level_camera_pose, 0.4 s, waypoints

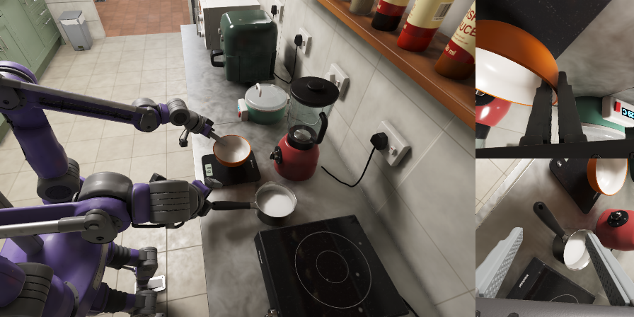R -73 572 370, 18 81 55, 58 -54 61, 80. L -54 703 718, 58 78 22, -63 25 73, 6. Camera 1658, 1 74 67, 100 -1 0
R482643343518581555558446561080 L487676430558578522437525573006

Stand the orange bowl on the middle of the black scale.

R487653350535588533522458588080 L488683427559578521438526574000
